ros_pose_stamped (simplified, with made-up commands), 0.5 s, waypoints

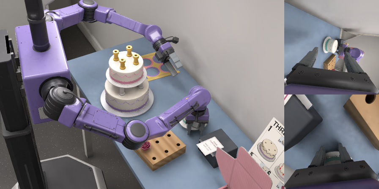R 618 -238 18, 0 0 -100, -96 28 0, 43. L 624 36 142, 30 -84 -46, 2 -47 88, 85. Base. Camera 24 -1421 1474, 21 69 -69, 96 -28 1
right_pose: {position: {x: 0.6177, y: -0.2382, z: 0.0179}, orientation: {x: -0.602, y: 0.799, z: 0.002, w: 0.001}}
right_gripper: {position: 0.0429}
left_pose: {position: {x: 0.6235, y: 0.0360, z: 0.1416}, orientation: {x: 0.849, y: 0.085, z: 0.125, w: 0.507}}
left_gripper: {position: 0.0851}
base: {forward: 0.0000, left: 0.0000, turn_left: 0.000}

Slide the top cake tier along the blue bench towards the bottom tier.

right_pose: {position: {x: 0.6367, y: -0.2102, z: 0.0186}, orientation: {x: -0.704, y: 0.710, z: 0.001, w: 0.003}}
left_pose: {position: {x: 0.6236, y: 0.0363, z: 0.1415}, orientation: {x: 0.849, y: 0.085, z: 0.125, w: 0.507}}
